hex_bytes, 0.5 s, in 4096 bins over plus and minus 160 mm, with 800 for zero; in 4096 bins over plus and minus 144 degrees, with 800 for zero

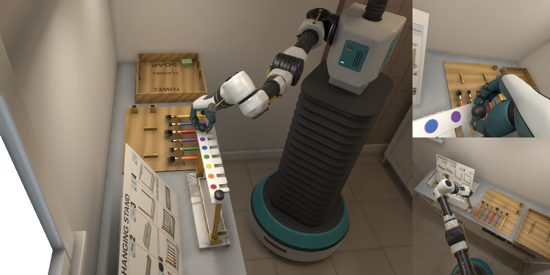R 31 759 871, 1 100 0, -81 1 59, 20, tips 15 29 124, 24 63 125, 7 65 125, -10 41 58, -22 40 53. Base. Camera 1016, 4 68 73, 100 -6 0

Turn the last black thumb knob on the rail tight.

7E78047FD8007FD6E7BCB7F077381A80D84D80D8018628158027FD8127FA80080E800800800
